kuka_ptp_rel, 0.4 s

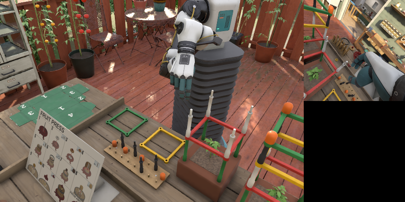R joints 40 31 109 12 -109 31, 514 -427 416, 10 -1 -99, 83 -56 9, 30, tips 15 24 124, 23 70 125, 6 69 125, -10 40 66, -21 39 60. Torso joints 399. Base. Camera 1104 -754 869, -76 26 -59, 32 95 0

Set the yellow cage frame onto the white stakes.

PTP_REL {A1 -21.53, A2 5.46, A3 12.84, A4 -1.04, A5 5.51, A6 15.77}
GRIP(30.3)
